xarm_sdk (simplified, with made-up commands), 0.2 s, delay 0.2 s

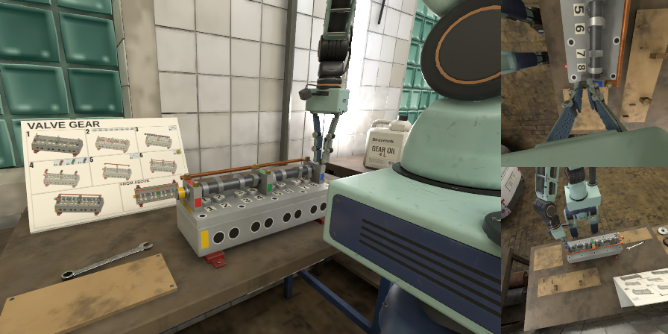R 397 -158 1003, 0 1 -100, 97 23 0, 12. Base. Camera -89 393 1159, 81 -52 -27, -53 -85 2
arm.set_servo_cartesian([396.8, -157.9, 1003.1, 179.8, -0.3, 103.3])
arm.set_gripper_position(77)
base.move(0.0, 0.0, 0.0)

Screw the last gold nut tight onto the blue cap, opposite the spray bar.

arm.set_servo_cartesian([396.0, -157.7, 1002.1, 180.3, -0.3, 49.7])
arm.set_gripper_position(51)
